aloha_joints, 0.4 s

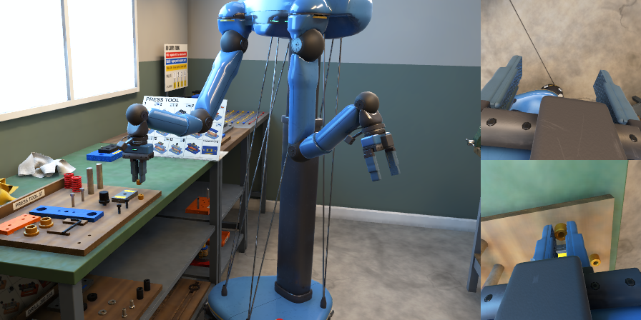R joints -17 29 78 0 -107 156, 584 -66 912, 1 0 -100, -66 75 -1, 17. L joints 95 -7 140 0 -110 0, 50 554 998, -4 39 -92, 100 9 0, 94. Torso joints 712. Base. Camera 1214 1388 1376, -57 -78 -24, -81 59 2
[1.659, -0.114, 2.445, -0.002, -1.923, -0.005, 1.00, -0.289, 0.506, 1.368, -0.001, -1.861, 2.714, 0.18, 0.712, 0.000, 0.000, 0.000]

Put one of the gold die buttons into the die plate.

[1.659, -0.114, 2.444, -0.002, -1.923, -0.004, 1.00, -0.148, 0.390, 1.656, 0.001, -1.946, 2.607, 0.00, 0.712, 0.000, 0.000, 0.000]
